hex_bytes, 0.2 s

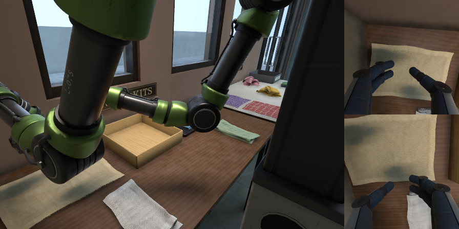R -298 409 528, -8 99 7, 67 0 74, 31, tips 0 -25 146, 12 24 147, -12 24 146. L -471 393 567, -13 99 11, 67 1 74, 31, tips 0 25 145, 12 -24 146, -12 -24 146. Base. Camera 546, 2 41 91, 100 -4 0

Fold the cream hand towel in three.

8027E6814800800800C018008008008008008008008008008007FB81B800800800C04800800800800800800800800800800800800
